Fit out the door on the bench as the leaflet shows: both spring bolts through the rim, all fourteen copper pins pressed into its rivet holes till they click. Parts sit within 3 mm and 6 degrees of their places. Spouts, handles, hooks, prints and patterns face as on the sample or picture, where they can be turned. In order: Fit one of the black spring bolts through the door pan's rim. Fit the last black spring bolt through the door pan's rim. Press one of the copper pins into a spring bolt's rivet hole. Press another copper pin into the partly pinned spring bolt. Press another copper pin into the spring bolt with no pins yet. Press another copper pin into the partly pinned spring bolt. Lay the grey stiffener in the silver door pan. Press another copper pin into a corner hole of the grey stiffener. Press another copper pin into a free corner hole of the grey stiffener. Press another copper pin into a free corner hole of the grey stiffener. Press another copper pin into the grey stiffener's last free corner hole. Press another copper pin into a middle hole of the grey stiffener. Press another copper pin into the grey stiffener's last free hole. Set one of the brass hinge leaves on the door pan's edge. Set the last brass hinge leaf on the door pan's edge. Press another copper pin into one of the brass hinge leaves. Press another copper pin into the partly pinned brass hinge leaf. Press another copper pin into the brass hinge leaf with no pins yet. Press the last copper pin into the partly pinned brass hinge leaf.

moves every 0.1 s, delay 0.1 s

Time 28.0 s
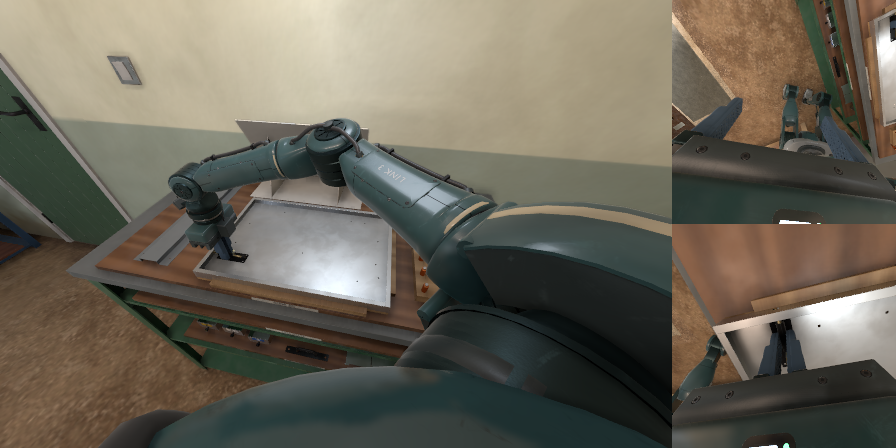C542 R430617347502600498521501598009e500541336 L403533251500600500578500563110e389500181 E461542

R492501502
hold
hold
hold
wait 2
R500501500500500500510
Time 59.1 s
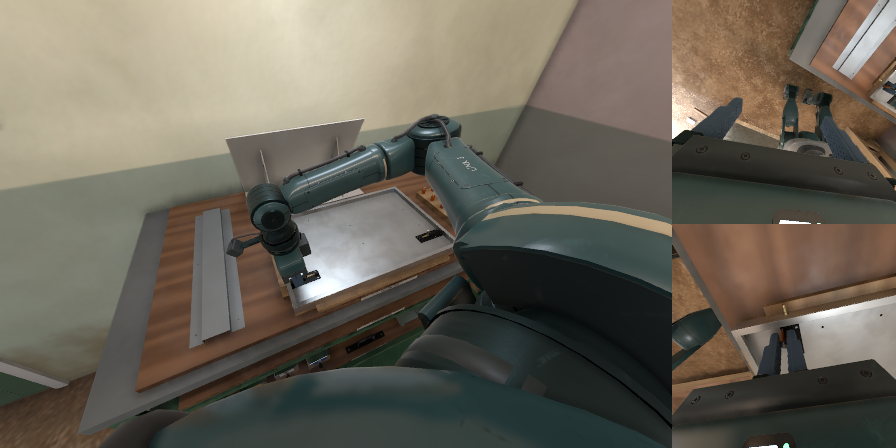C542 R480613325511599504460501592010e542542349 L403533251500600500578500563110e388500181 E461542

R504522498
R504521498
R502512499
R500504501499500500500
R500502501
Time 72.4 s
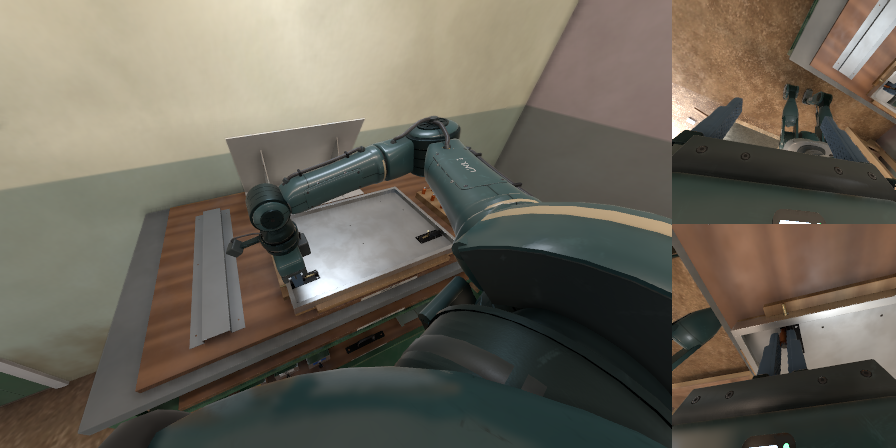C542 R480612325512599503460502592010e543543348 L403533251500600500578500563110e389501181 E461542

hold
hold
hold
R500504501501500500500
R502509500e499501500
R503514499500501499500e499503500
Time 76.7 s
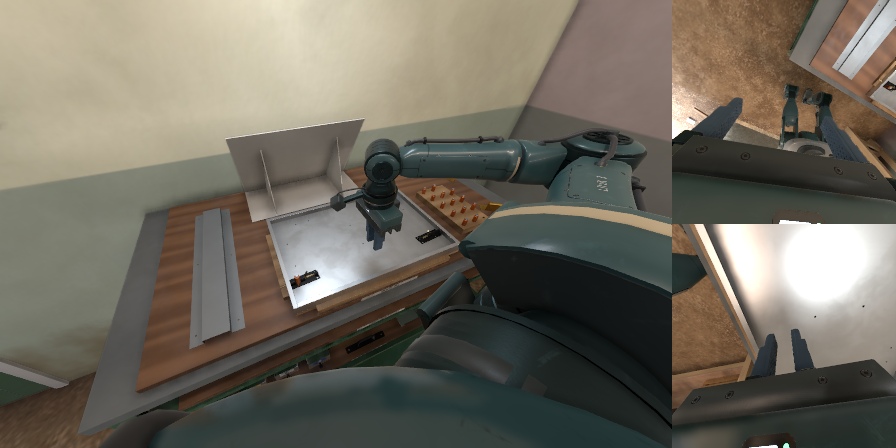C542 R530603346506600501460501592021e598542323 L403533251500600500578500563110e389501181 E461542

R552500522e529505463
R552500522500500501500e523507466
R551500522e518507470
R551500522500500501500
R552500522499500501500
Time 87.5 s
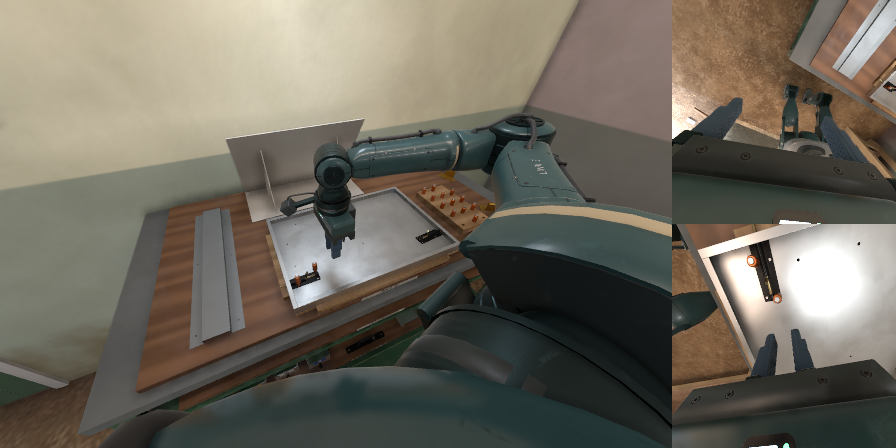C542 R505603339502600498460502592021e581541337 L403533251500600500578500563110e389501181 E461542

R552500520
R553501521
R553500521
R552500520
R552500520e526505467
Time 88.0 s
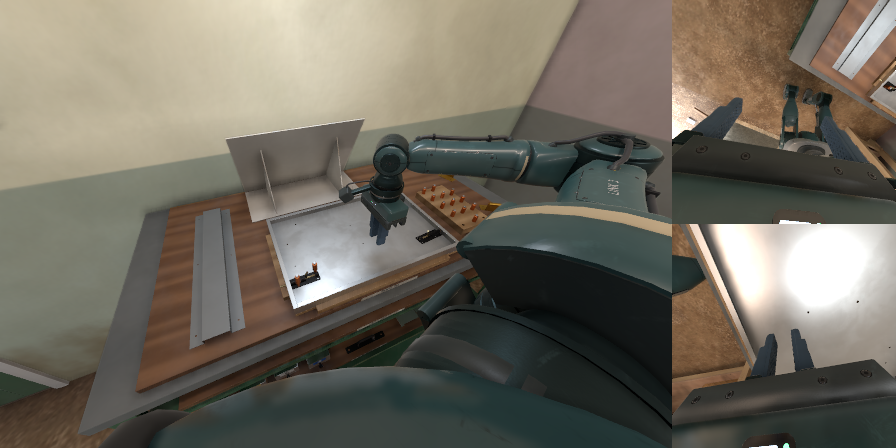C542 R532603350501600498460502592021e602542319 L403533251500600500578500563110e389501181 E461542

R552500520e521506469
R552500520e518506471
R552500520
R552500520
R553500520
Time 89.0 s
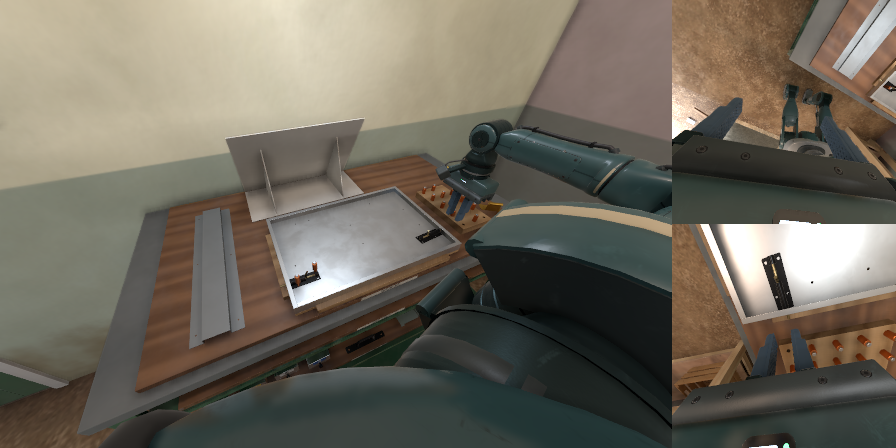C542 R588603371500600497460502592021e612545301 L403533251500600500578500563110e389501181 E461542

R535501514
R529503512
R522509510
R514517506
R507521503
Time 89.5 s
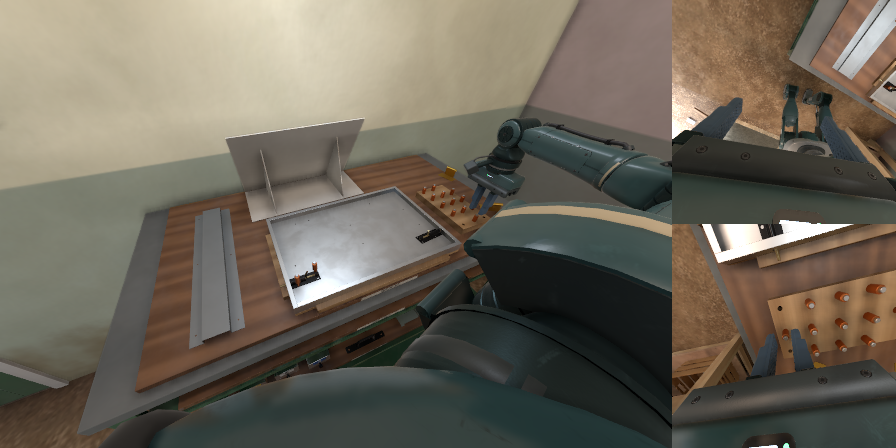C542 R604605377500600498460502592021e611544304 L403533251500600500578500563110e389501181 E461542

R503521501
R500515501
R499507500
hold
hold
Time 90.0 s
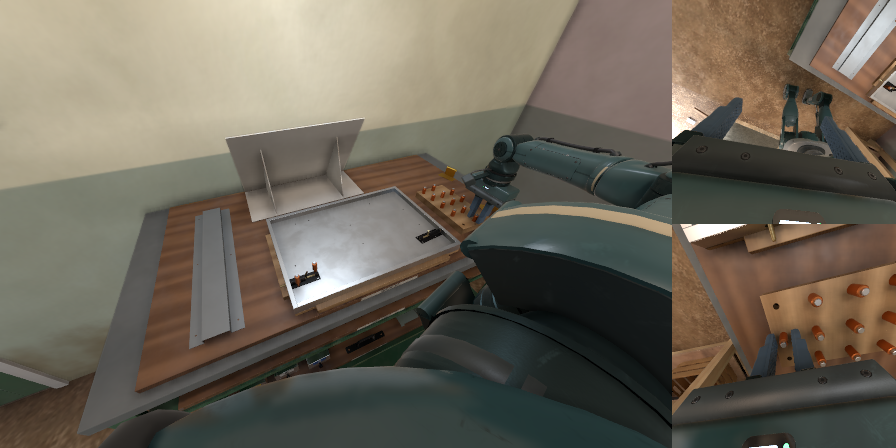C542 R605613377500600498460502592021e611544305 L403533251500600500578500563110e389501181 E461542

hold
hold
R500500500500500500479
hold
hold
hold
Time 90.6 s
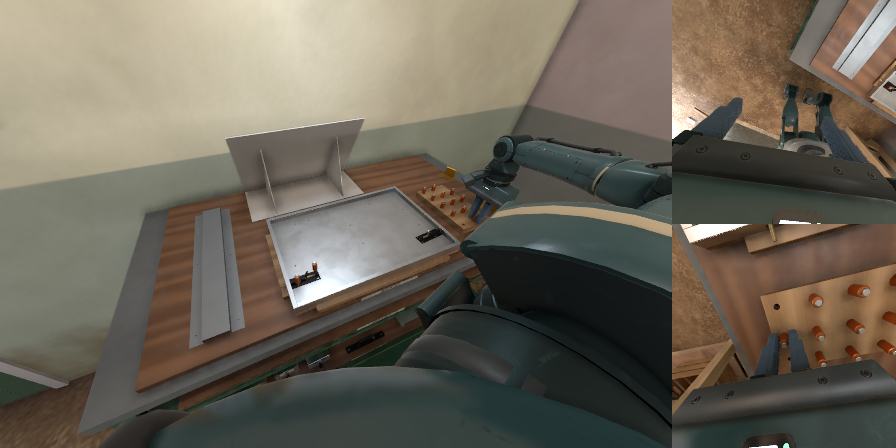C542 R605613377500600498460502592011e611544305 L403533251500600500578500563110e389501181 E461542

hold
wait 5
R500496500
R500488500
R500479500e501503497
R499471499
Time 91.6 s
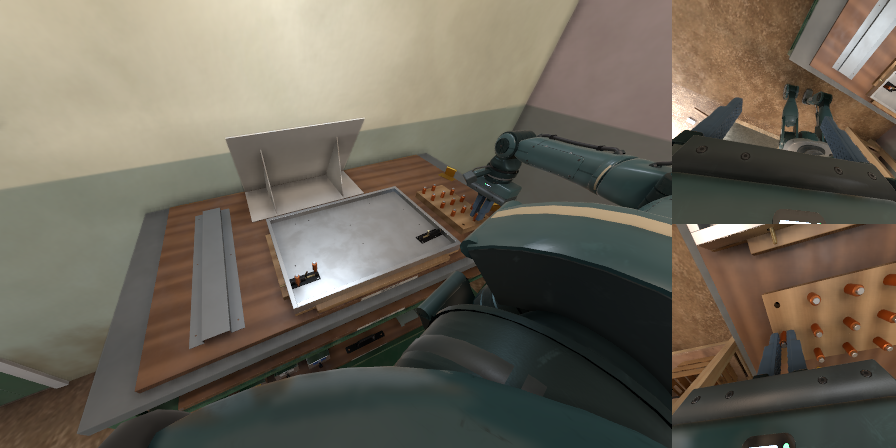C542 R605608377500600498460502592010e611545304 L403533251500600500578500563110e389501181 E461542

R492471496
R482478492
R471487488
R463495485
R458499482
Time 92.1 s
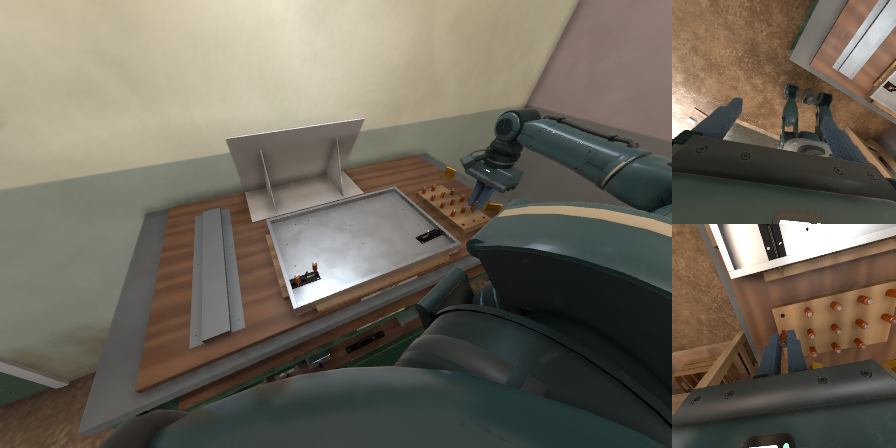C542 R594598373501600498460502592010e612545301 L403533251500600500578500563110e389501181 E461542

R454500480e501503497
R452500480e499503502
R453501481e497501506
R459502483
R467502486
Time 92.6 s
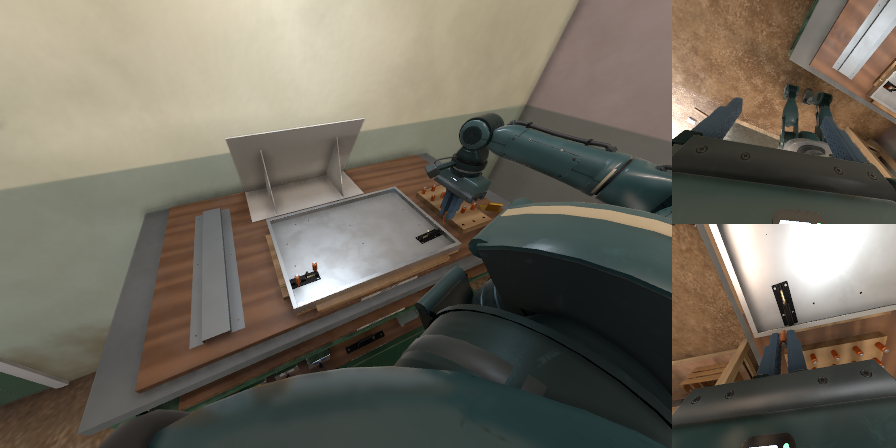C542 R570599363501600498460502592010e612545302 L403533251500600500578500563110e389501181 E461542

R475506489
R481513492
R488519495
R494521499
R498517500
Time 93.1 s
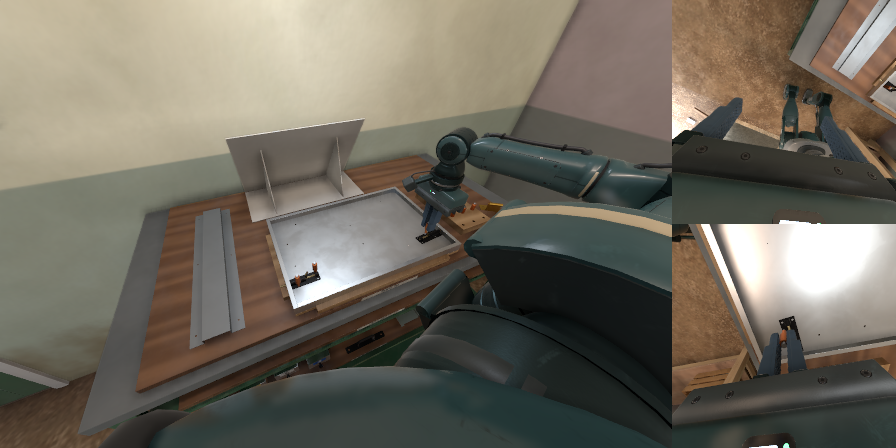C542 R561606359501600498460503592010e611544305 L403533251500600500578500563110e389501181 E461542

R500508500
hold
hold
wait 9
R500501500
R501503499
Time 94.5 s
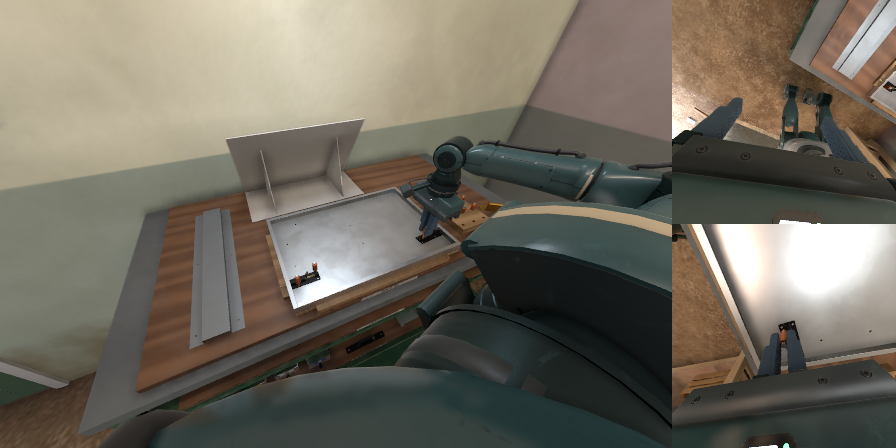C542 R561608359501600498460502592010e611544305 L403533251500600500578500563110e389501181 E461542

R501505498
R501505498
R500504499
R500503499
R500502500
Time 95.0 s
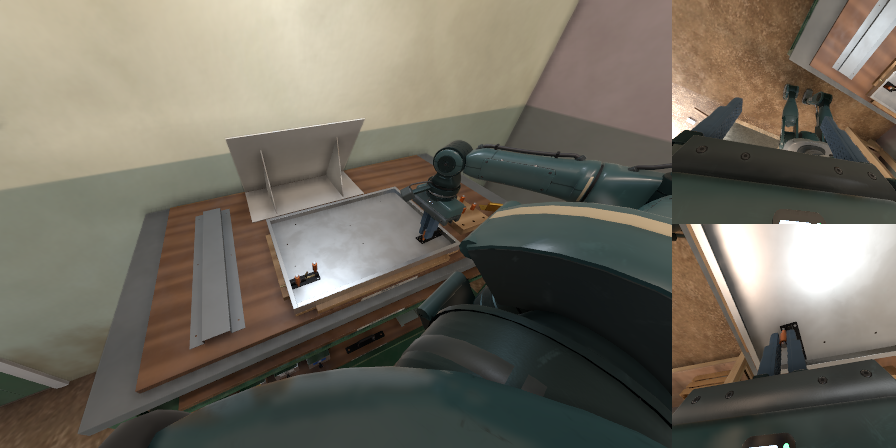C542 R561610358501600498460502592010e611544305 L403533251500600500578500563110e389501181 E461542

R500502501
hold
R500501500
R500501500
R499501501
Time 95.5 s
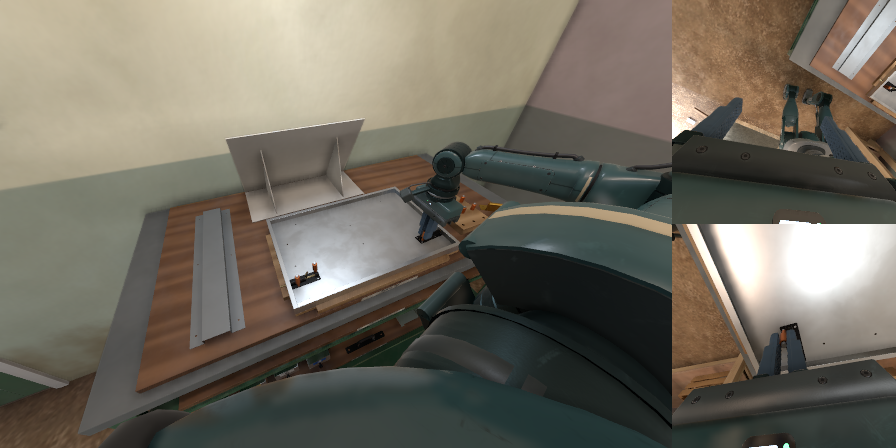C542 R561611359501600498460502592010e611544305 L403533251500600500578500563110e389501181 E461542

R499502501
R499503502
R499505502
R499507502
hold
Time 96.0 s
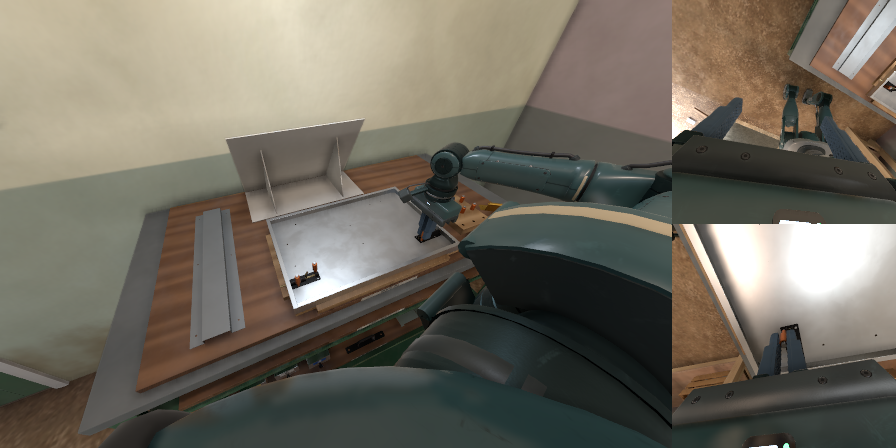C542 R561612359501600498460503592010e610544306 L403533251500600500578500563110e389501181 E461542

R500504500
hold
hold
R501506499
R501509498499501500500
R502508498
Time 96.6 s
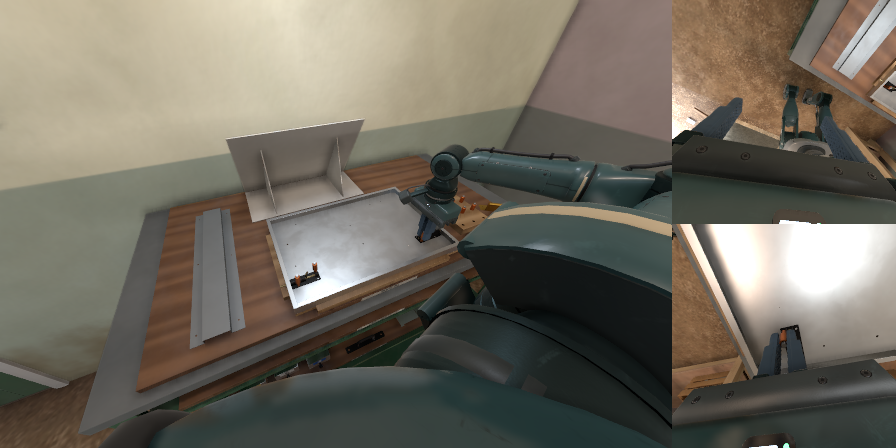C542 R561613359501600498460502592010e610544306 L403533251500600500578500563110e389501181 E461542

hold
R501504499499500500500
R500501500
R500501500500500500500e500504499
hold
R500500500
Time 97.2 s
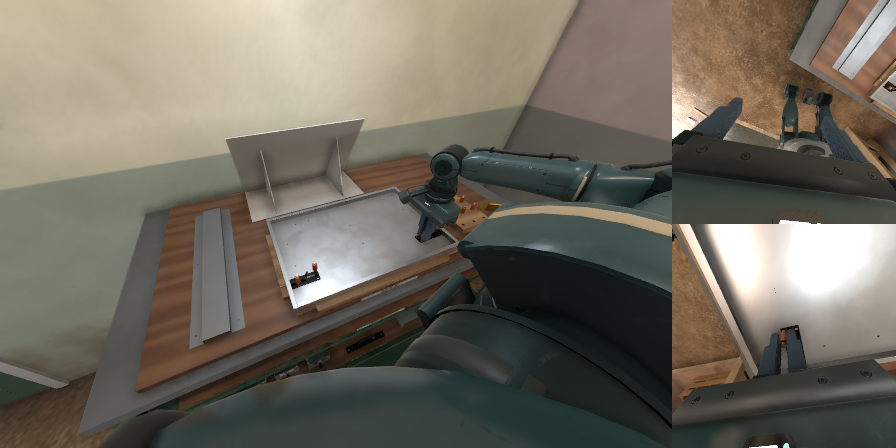C542 R561612359501600498461502592010e610544306 L403533251500600500578500563110e389501181 E461542

hold
hold
R500500500500500500511
hold
hold
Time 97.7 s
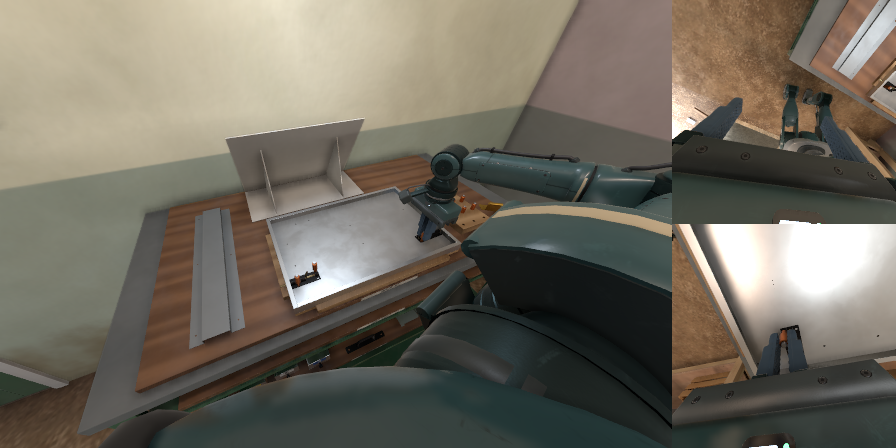C542 R561612359501600498461502592021e610544306 L403533251500600500578500563110e389501181 E461542

hold
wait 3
R500498501
R500491501
R500481500
R505478503
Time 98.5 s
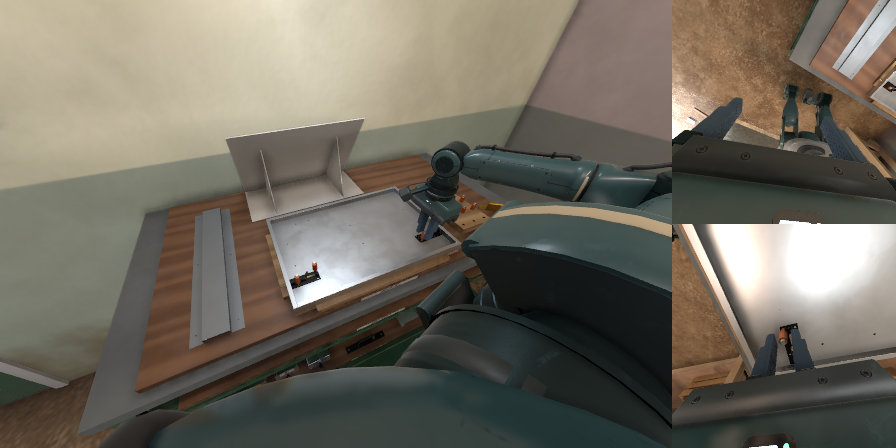C542 R561608359501600498461502592021e611544305 L403533251500600500578500563110e389501181 E461542

R513482510
R520489516
R523495519
R528498523
R535500529
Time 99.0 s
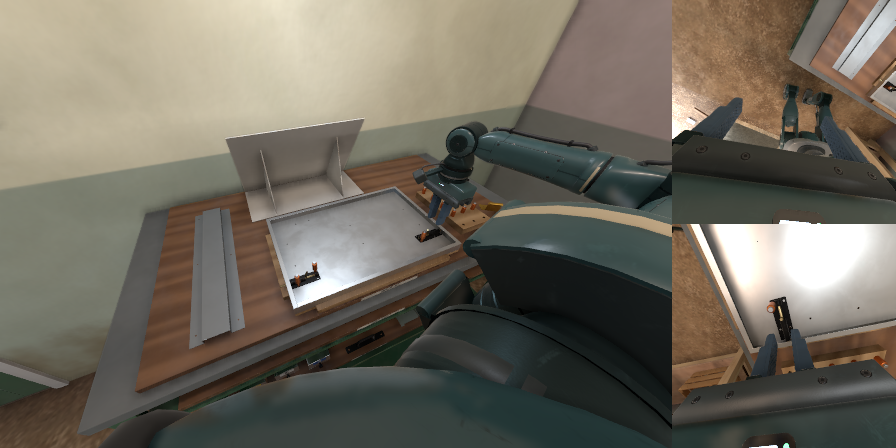C542 R571603368501600498461502592021e611544305 L403533251500600500578500563110e389501181 E461542

R537501530e495502508
R533501526
R527501522
R523503519
R518509516
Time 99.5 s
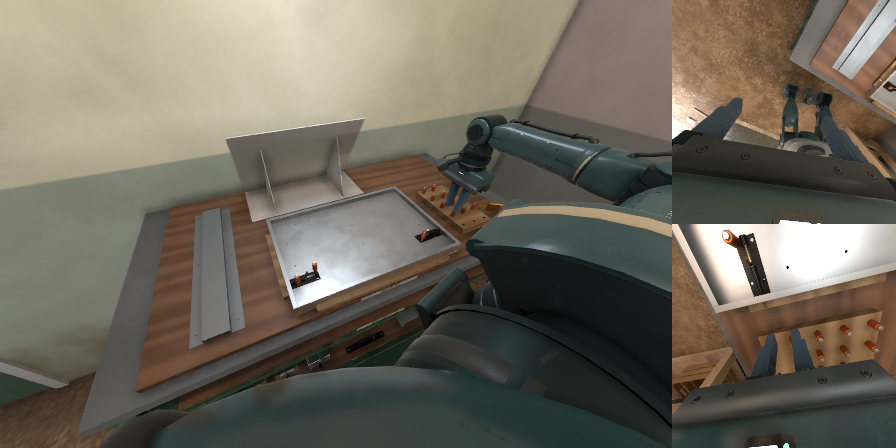C542 R588603381500600498461502592021e608544310 L403533251500600500578500563110e389501181 E461542

R512518510
R506522505
R502520502
R500514500
R500507500
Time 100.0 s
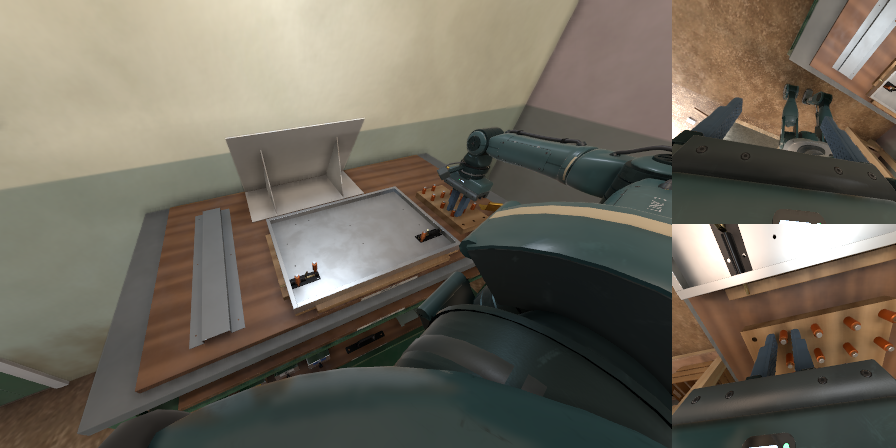C542 R591613383501600498461502592021e606543313 L403533251500600500578500563110e389501181 E461542

hold
hold
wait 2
R500500500500500500479
hold
hold
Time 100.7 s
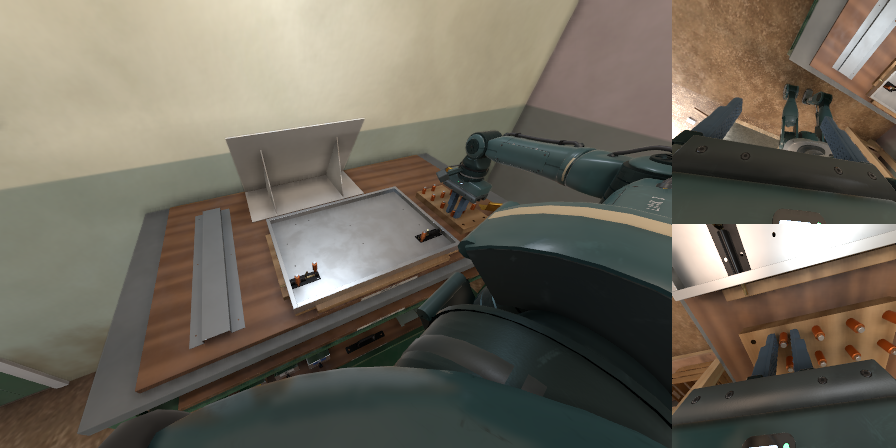C542 R591613384501600498461502592011e606543313 L403533251500600500578500563110e389501181 E461542

hold
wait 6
R500496500
R500488500
R499479499
R499471498
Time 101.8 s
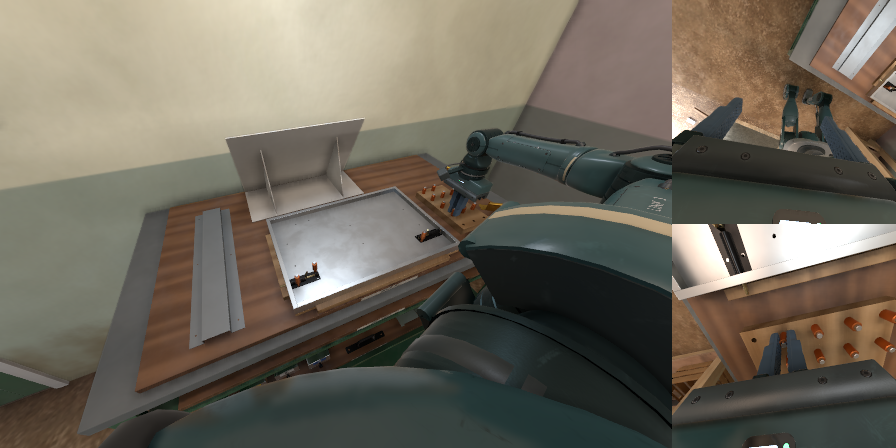C542 R591610384500600498461502592010e607543312 L403533251500600500578500563110e389501181 E461542

R493471494
R484478487
R475487481e505503490
R470494477e505504491
R469499478e504504492
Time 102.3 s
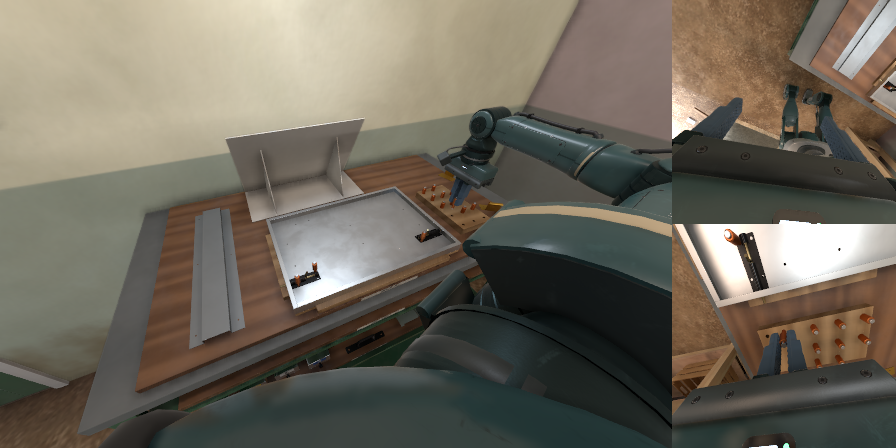C542 R583598378501600499460502592010e609544308 L403533251500600500578500563110e389501181 E461542

R473503479
R478507484
R484514488
R489519492500500501500
R495521497
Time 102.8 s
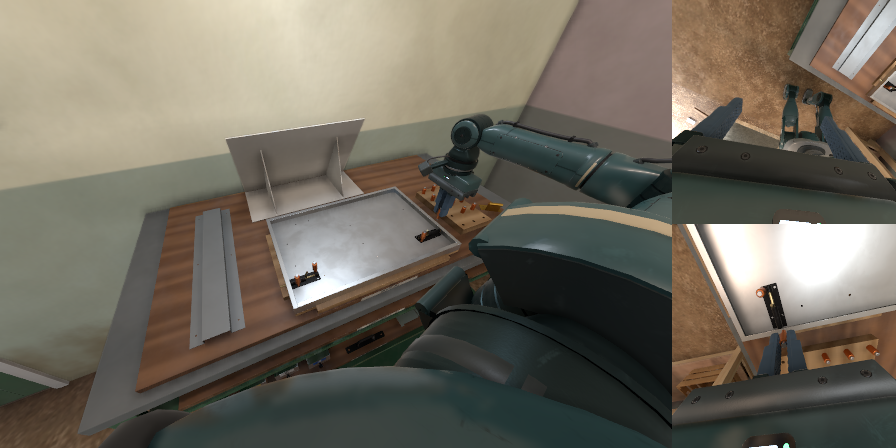C542 R571603369501600498460502592010e610545306 L403533251500600500578500563110e389501181 E461542

R499517499
R500508500
R500502500
hold
hold
hold
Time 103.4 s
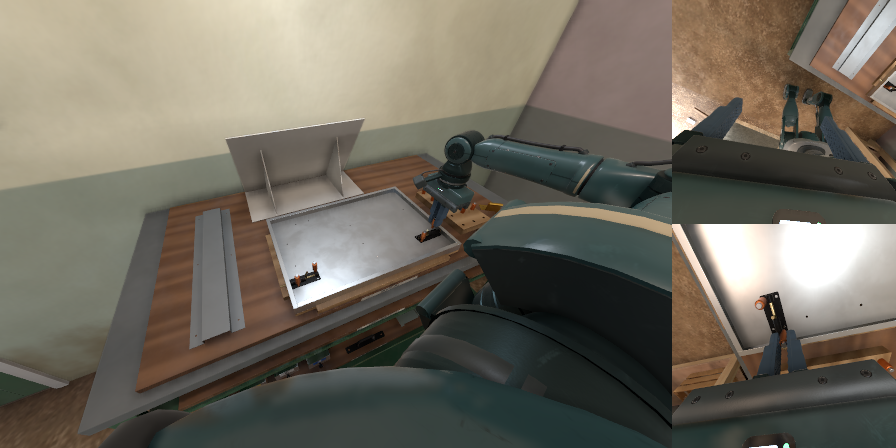C542 R570608368500600498460502592010e610544306 L403533251500600500578500563110e389501181 E461542

R500501500
R499503500
R498504500
R498504500
R498503500
R499503500
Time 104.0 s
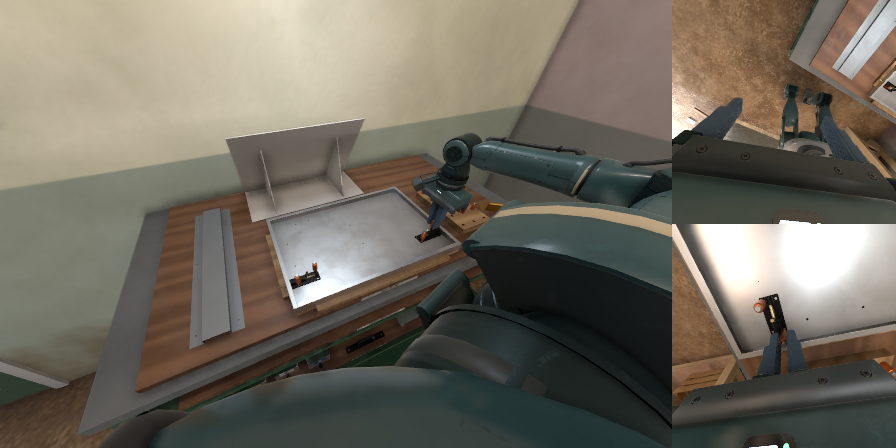C542 R570610368500600498461502592010e610544307 L403533251500600500578500563110e389501181 E461542

R500503500
hold
R501501500
R501501501
R502502501
hold
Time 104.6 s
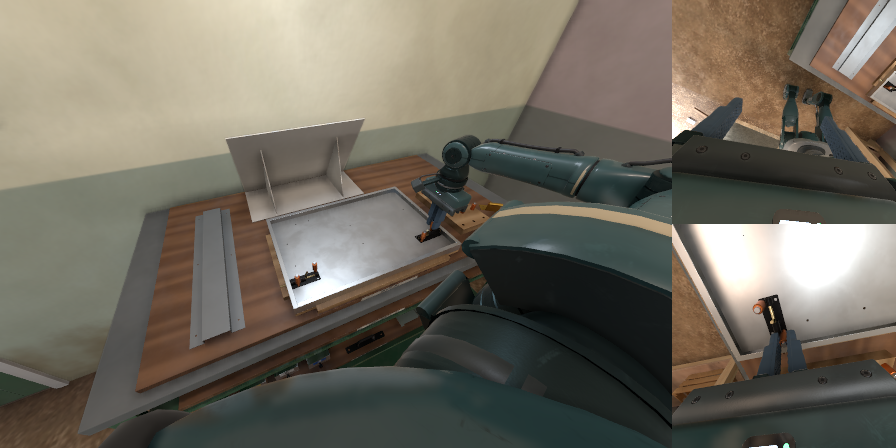C542 R570611368500600498461502592010e610544307 L403533251500600500578500563110e389501181 E461542

R502503500
R502504500
R503506500
R503508500
R503509500
R501501501500500500500
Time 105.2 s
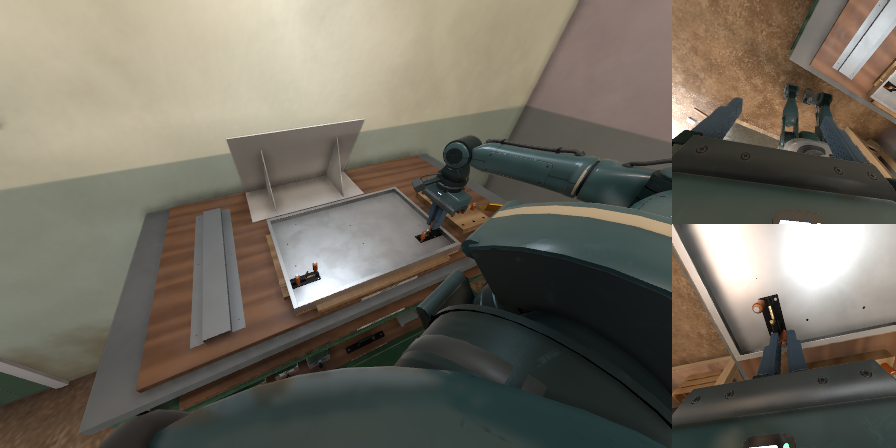C542 R570611369499600499460501592010e610544307 L403533251500600500578500563110e389501181 E461542

hold
R501501500
R501500499500500499500
hold
R500500500
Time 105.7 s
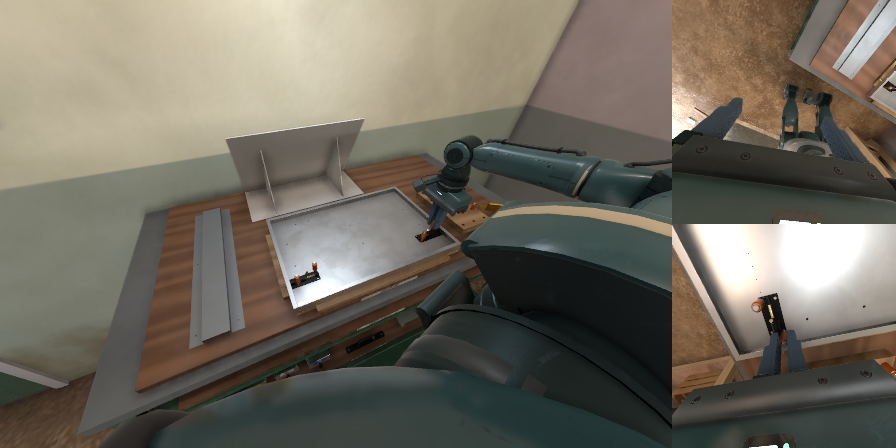C542 R570611368500600499460501592010e610544306 L403533251500600500578500563110e389501181 E461542

R501501500
R502504499499500499500
R502508498
R502511498
R503512497
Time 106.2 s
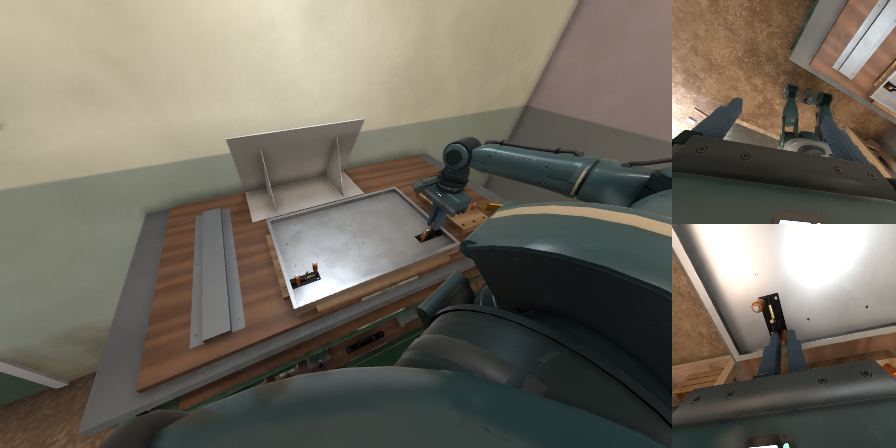C542 R571612368500600499460501592010e610544307 L403533251500600500578500563110e389501181 E461542

R503510497498500499500
R503507498498500499500
R502504499
R501501500499500500500
hold
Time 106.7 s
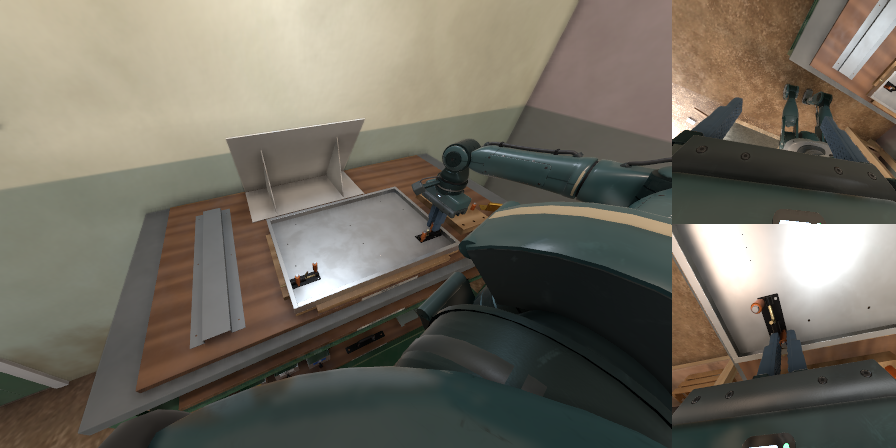C542 R571612368500600498460502592010e610544307 L403533251500600500578500563110e389501181 E461542

hold
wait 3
R501501500500500499540
R501501500500500499540
R501501500500500500540
R500500500500500500540
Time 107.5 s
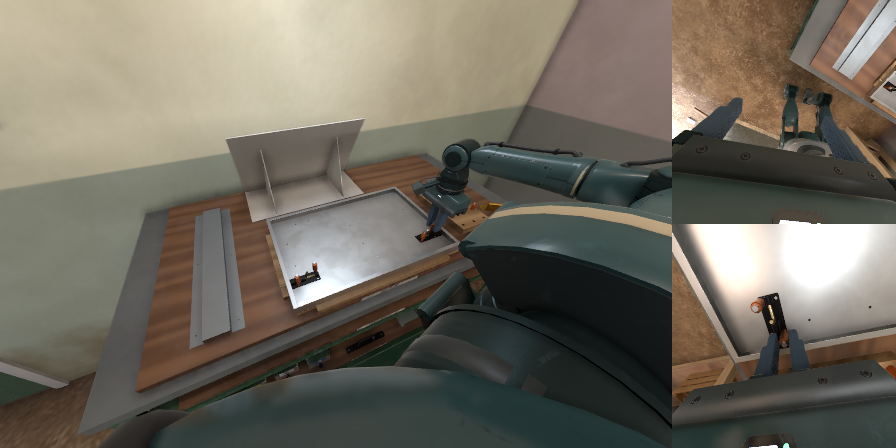C542 R571613368500600498460502592024e610544307 L403533251500600500578500563110e389501181 E461542

R500500500500500500534
hold
hold
hold
hold
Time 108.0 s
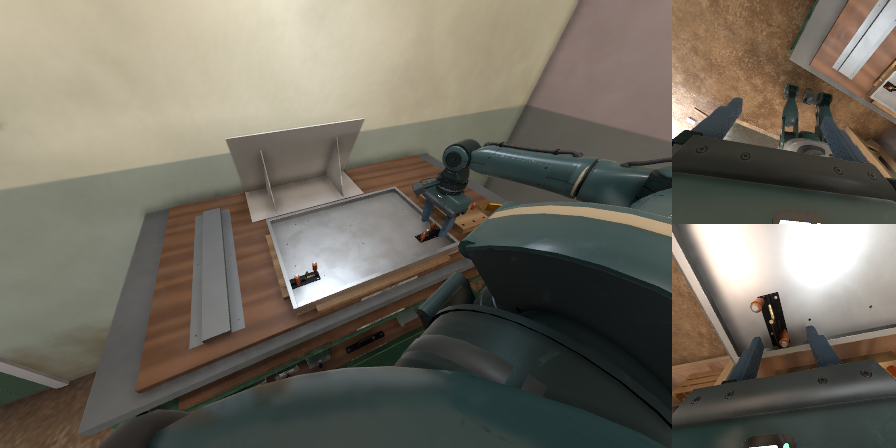C542 R571613368500600498460502592063e610544307 L403533251500600500578500563110e389501181 E461542

hold
R499499500
R500497500
R500493500
R500484500
R495477499
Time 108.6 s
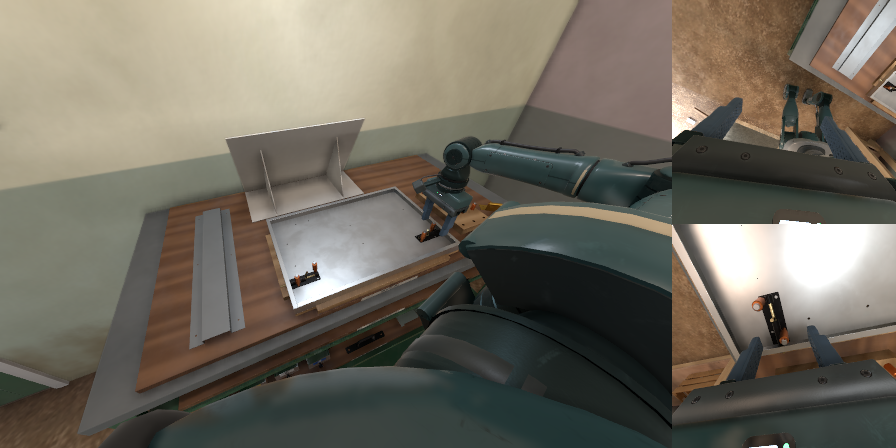C542 R571609368500600498460502592063e610544306 L403533251500600500578500563110e389501181 E461542

R486479498500501500500
R476487497500503500500
R469494496500506500500
R463498495500509500500
R454500494500513501500
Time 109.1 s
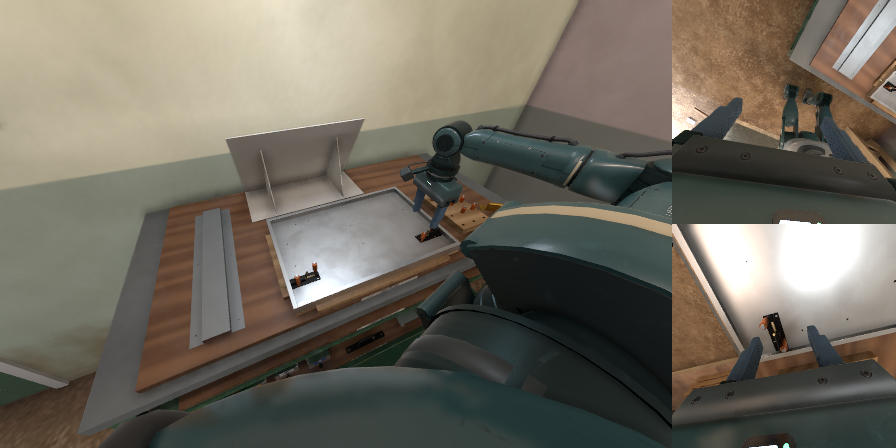C542 R558603367501600498468502595063e607543312 L403533251500600500578500563110e389501181 E461542

R447500493500517501500
R444500493500518501500
R444500493500518500500
R444500492500518500500
R444500492500518501500e465495531 Le500500499
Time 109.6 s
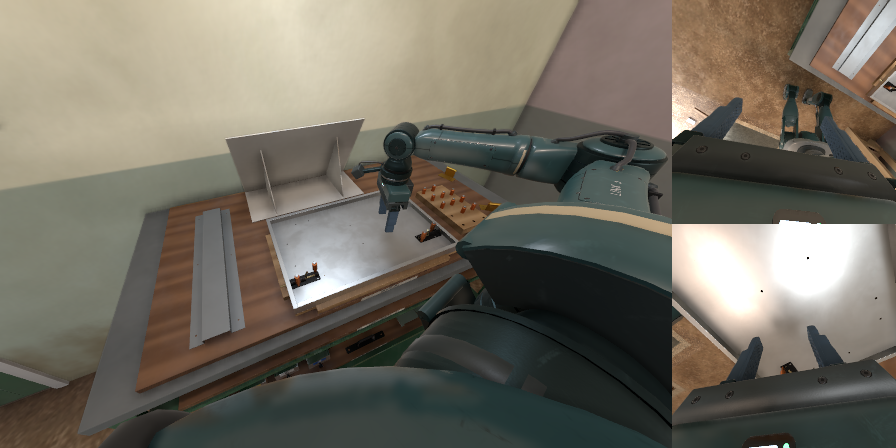C542 R529603363501600499499501600063e594542328 L403533251500600500578500563110e389501181 E461542

R444500493500518501500
R444499493500519501500
R444500492499519501500
R444500493499518501500
R444500493500518501500
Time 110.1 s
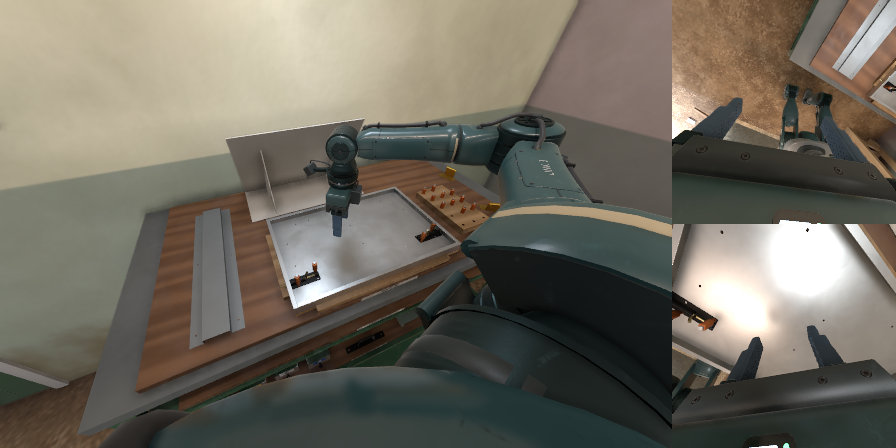C542 R496603359501600499536501593063e571540342 L403533251500600500578500563110e389501181 E461542

R444500492500518501500e448497516
R444500492500518500500e447497512
R444500492500518500500e446498508
R445500493500518501500e446500504
R445499493500518501500e446500500
